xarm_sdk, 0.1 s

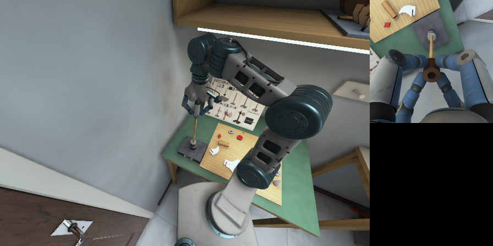R 419 108 371, 0 0 -100, 13 99 0, 26, tips 0 -22 157, 22 0 157, 0 23 157, -22 0 157. Base. Camera 17 163 772, 64 0 -77, 0 -100 0
arm.set_servo_cartesian([419.3, 107.8, 371.1, -179.8, 0.1, 172.4])
arm.set_gripper_position(135)
arm.move_thumb(0.0, -21.8, 157.2)
arm.move_index(22.3, 0.0, 157.0)
arm.move_middle(0.0, 22.8, 156.8)
arm.move_ring(-22.5, 0.0, 157.0)
base.move(0.0, 0.0, 0.0)

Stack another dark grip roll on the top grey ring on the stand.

arm.set_servo_cartesian([420.3, 106.9, 351.0, -179.9, 0.1, 172.4])
arm.set_gripper_position(58)
arm.move_thumb(0.0, -20.7, 156.5)
arm.move_index(19.0, 0.0, 156.0)
arm.move_middle(0.0, 19.7, 155.9)
arm.move_ring(-21.5, 0.0, 157.0)
base.move(-0.1, 0.0, 0.0)
